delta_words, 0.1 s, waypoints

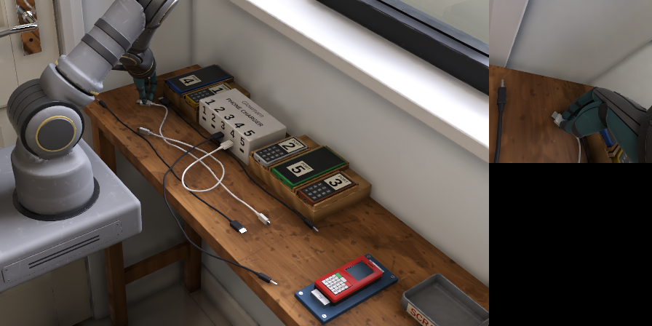R -190 869 1401, -1 100 0, 23 0 97, 3, tips 13 31 104, 17 47 105, 4 47 105. Base. Camera 1689, 3 60 80, 100 -5 0

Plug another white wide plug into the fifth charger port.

R down 3 tipaway 0 open 8t500497500i500509501m500506501 B500500500
